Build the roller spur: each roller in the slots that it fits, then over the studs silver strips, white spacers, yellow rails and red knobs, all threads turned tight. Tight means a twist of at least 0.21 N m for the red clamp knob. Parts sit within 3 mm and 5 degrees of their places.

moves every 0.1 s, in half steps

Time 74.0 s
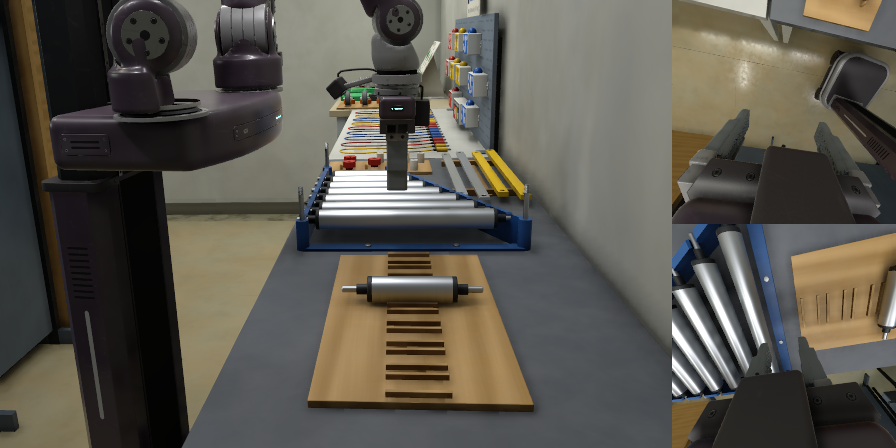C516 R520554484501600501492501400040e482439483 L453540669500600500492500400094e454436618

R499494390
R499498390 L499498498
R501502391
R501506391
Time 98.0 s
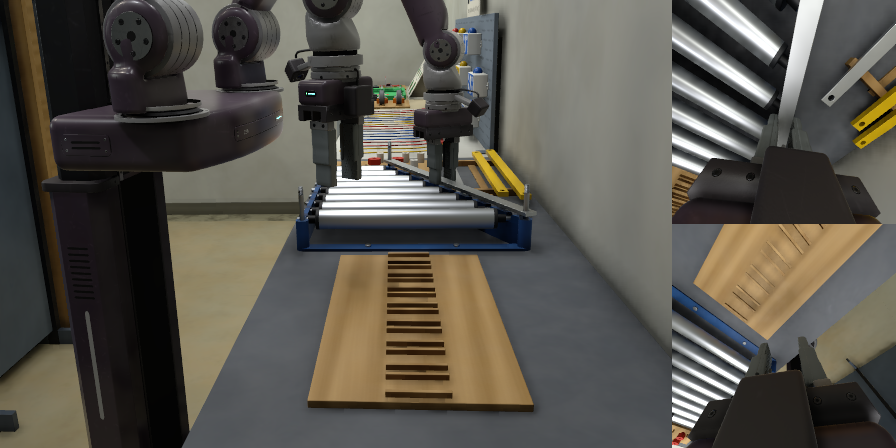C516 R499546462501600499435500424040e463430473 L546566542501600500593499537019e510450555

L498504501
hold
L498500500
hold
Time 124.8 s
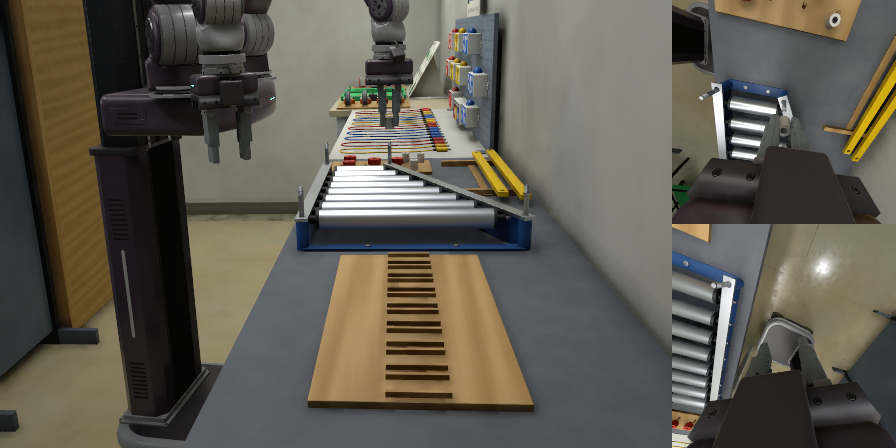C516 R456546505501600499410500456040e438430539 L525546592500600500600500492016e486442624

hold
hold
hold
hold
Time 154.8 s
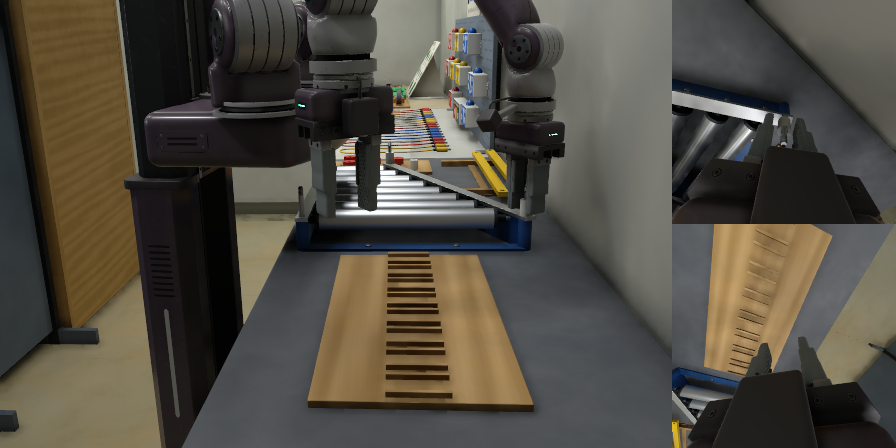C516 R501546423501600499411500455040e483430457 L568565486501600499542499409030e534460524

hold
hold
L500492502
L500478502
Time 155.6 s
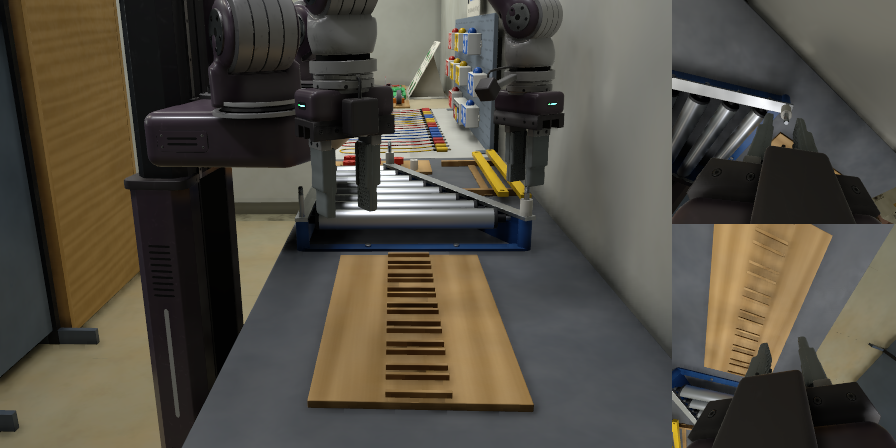C516 R501546423501600499411500455040e483430457 L567553487501600499542499409030e531453527

L482444520
L477466527
L480486524
L488494514
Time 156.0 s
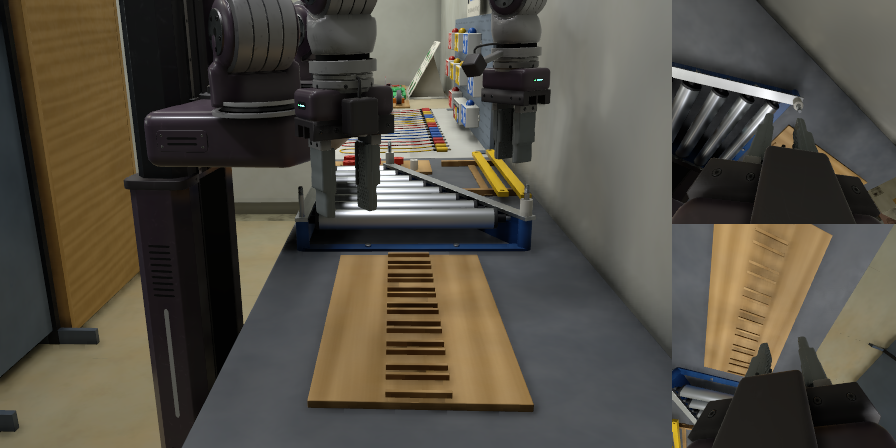C516 R501546423501600499411500455040e483430457 L563546491501600499542499409030e527446532

hold
hold
hold
B497502499
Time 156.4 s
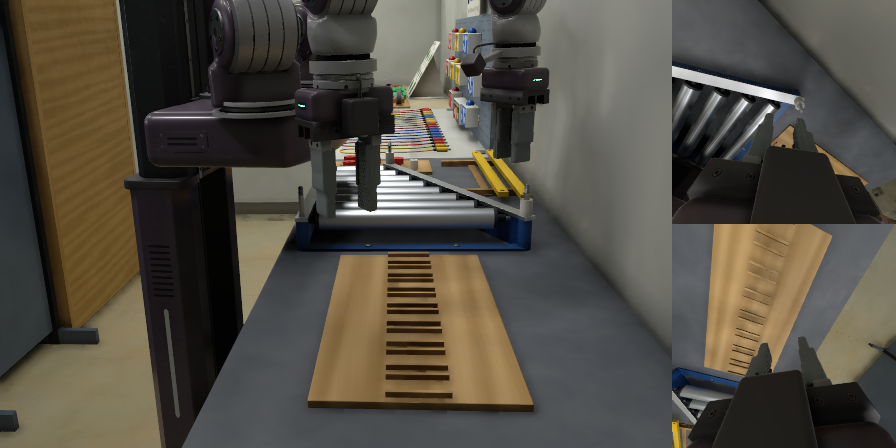C516 R501546423501600499411500455040e483430457 L563546491501600499542499409030e527446532

B489507496
L497498503 B478514491
B467522486
B458528483
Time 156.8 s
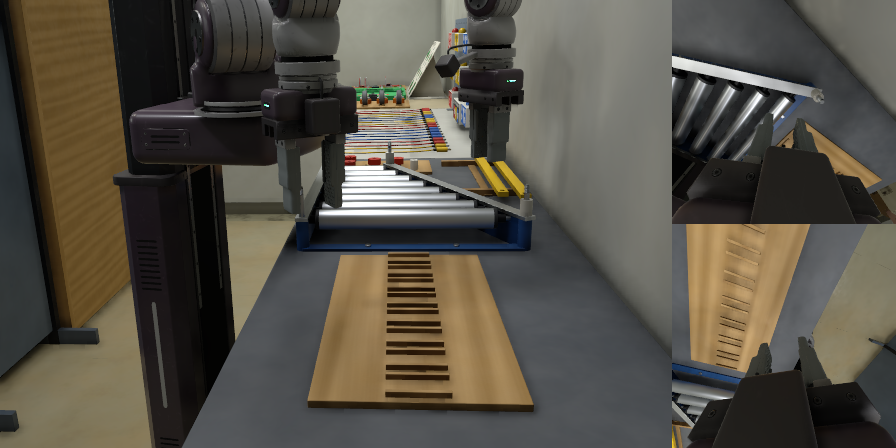C516 R488546431500600499409500458040e474430464 L553546497501600500539499408030e519445538

B452532480
B449534479
B450533479
B453531480
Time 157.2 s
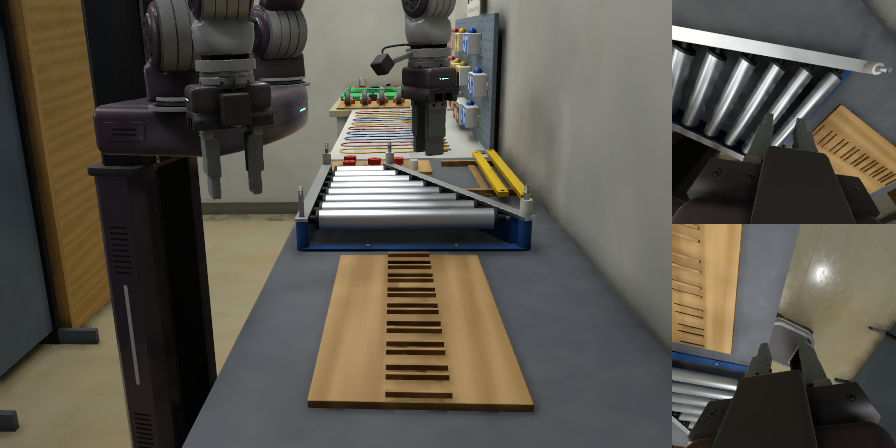C516 R464546449501600499407500463040e452430481 L532546510501600499534499406030e502446553

B459527483
B467522486
B477515491
B489507496
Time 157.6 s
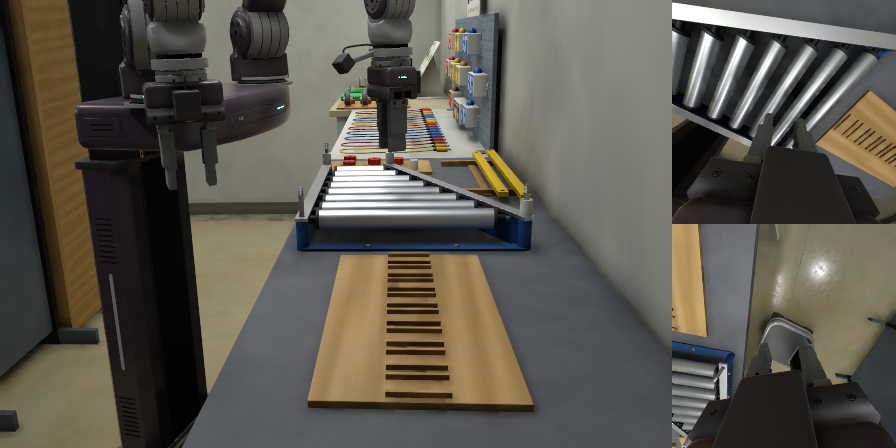C516 R450546459501600499406500467040e438430494 L521546519501600499530499405030e490446563

hold
hold
R486500497500504500500 L504500516
R463496501500508500500 L504498540
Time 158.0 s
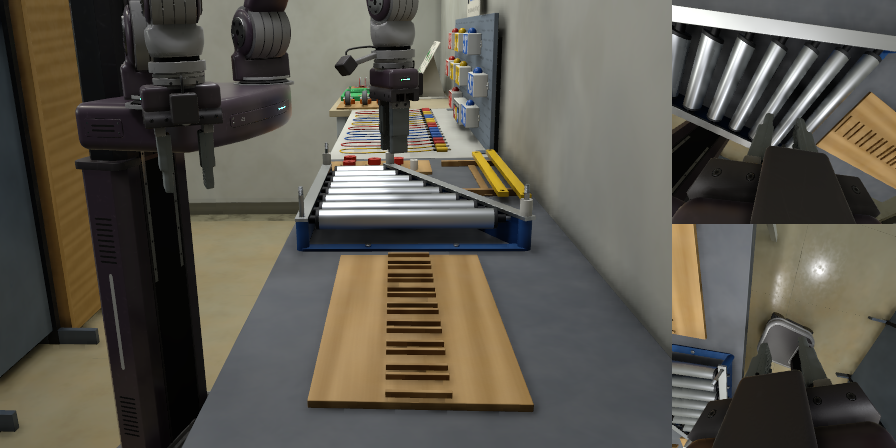C516 R449547458501600499405500469040e437430495 L522547520501600499530499405030e490445564

R440496501500512500500 L506498566498498500500
R426496498500516500500 L511498579500496500500
R413498492500520502500 L517500593
R408498489500522502500 L519502604502496500500
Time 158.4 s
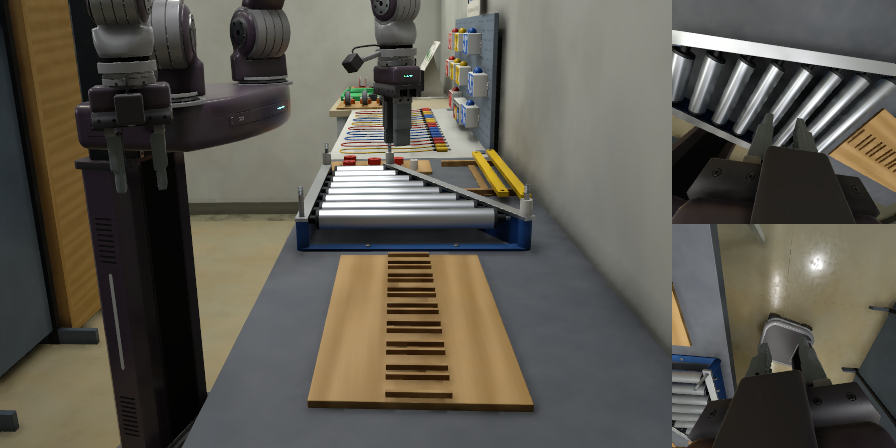C516 R432546457501600500402501481040e430430494 L525547538501600499532499405030e491441573

R415498493500518502500 L519502610
R431498497499514504500 L519502612502496500500
R451498498499510504500 L519502612
R471498499500508502500 L519504612502496499500
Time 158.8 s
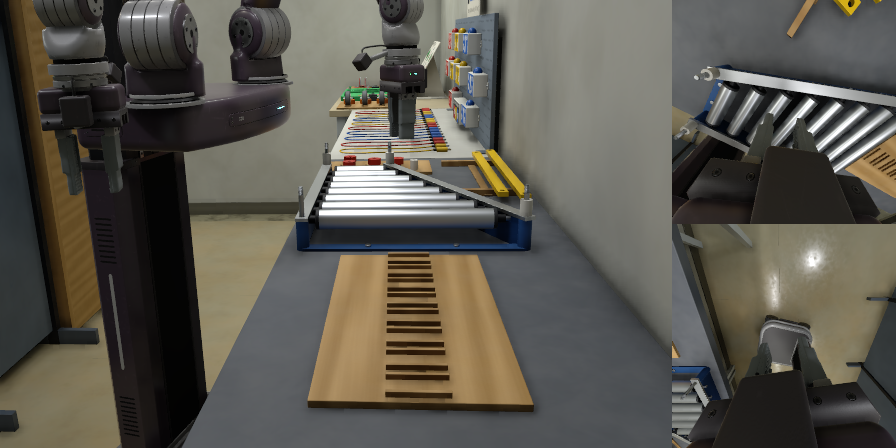C516 R419546456501600499400501490040e424430493 L529548561501600499535499406030e493437585

R486498498500504502500 L521508611502496499500
L521512611502496500500
L521516611
L519520610502496500500
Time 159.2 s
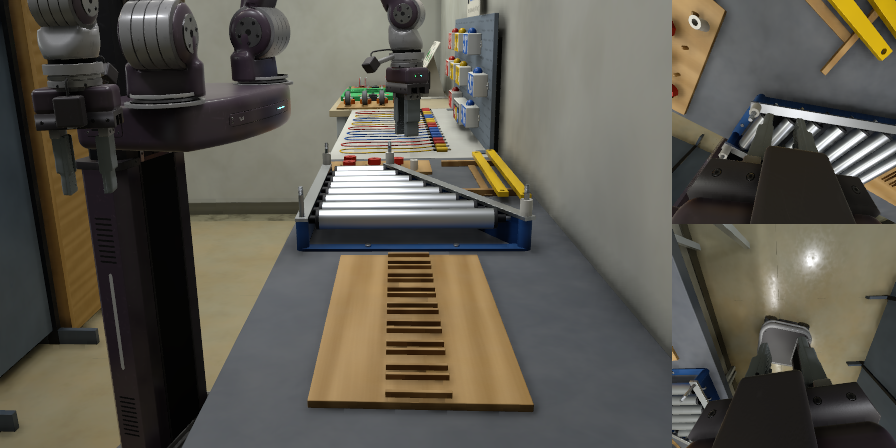C516 R418546456500600499400500492040e424430493 L534551585500600498537498407030e496436596

L517524610
L518526608504496499500
L520526608
L520526606502496499500
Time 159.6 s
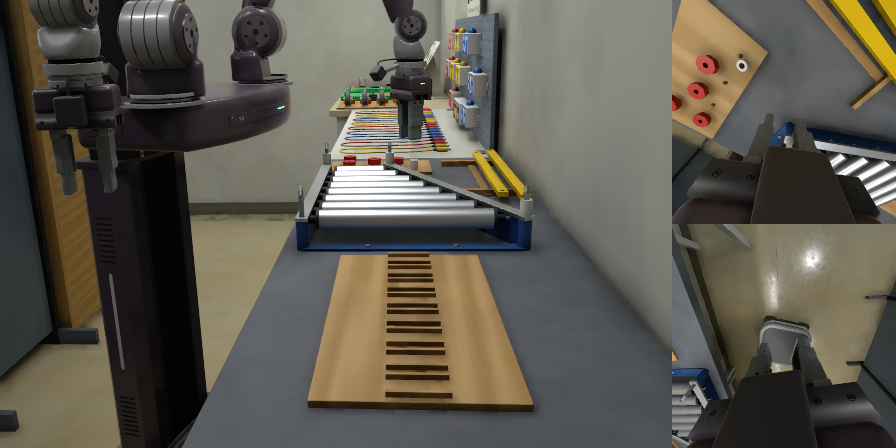C516 R418546456500600499400500492040e424430493 L538556605500600499539499408030e502439608

L519526604
L516524597502498500500
L513520578504498501500
L510518558
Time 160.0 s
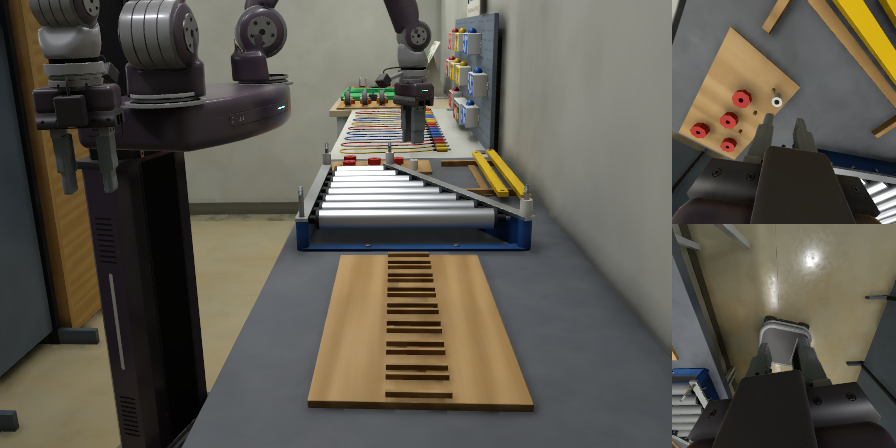C516 R418546456500600499400500492040e424430493 L542561626500600499541499409030e507444619

L507514537502498499500
L503512519
hold
L500504502
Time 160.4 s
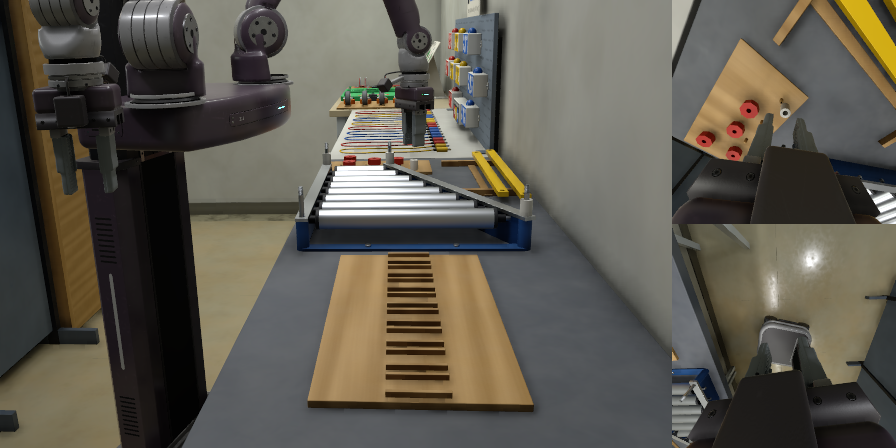C516 R418546456500600499400500492040e424430493 L543563630500600500542500409030e509446622

hold
hold
hold
hold
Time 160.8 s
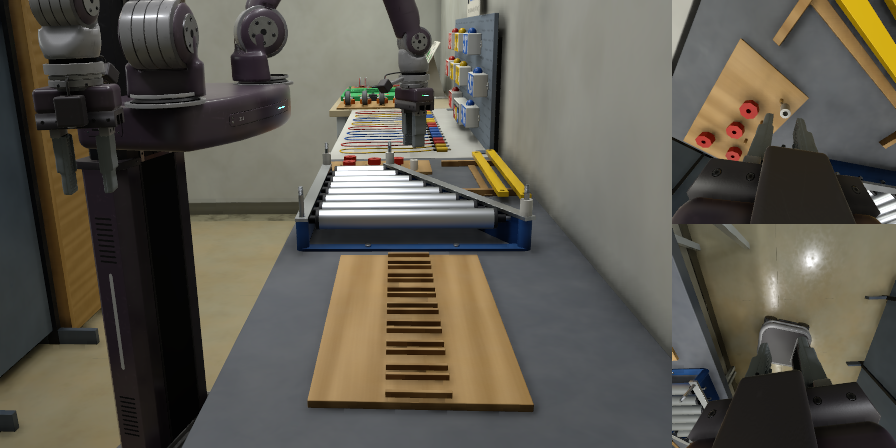C516 R418546456500600499400500492040e424430493 L543564630501600500542500409030e509446622

hold
hold
hold
R498500500 L500512498
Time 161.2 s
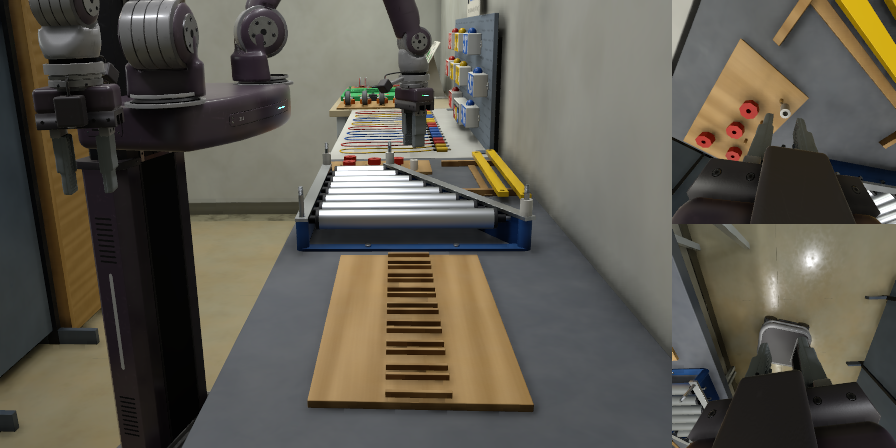C516 R418546456500600499400500492040e424430493 L543564630501600500542500409030e509446622

L501528496
L500538498
L500540500
L500532500
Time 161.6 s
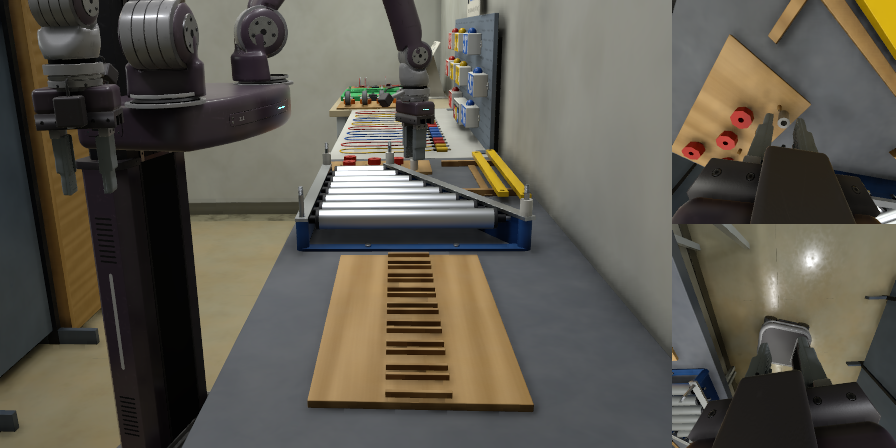C516 R418546456500600499400500492040e424430493 L543572629500600500542500409030e513452623

L500522500
L498510500
L498504500
L500500500
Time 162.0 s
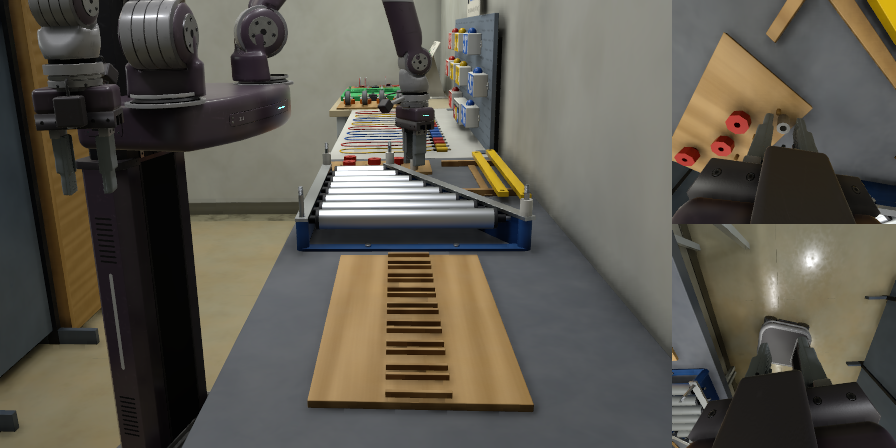C516 R418546456500600499400500492040e424430493 L543575629500600500542500409030e515454623

hold
hold
hold
L498498500500500500470
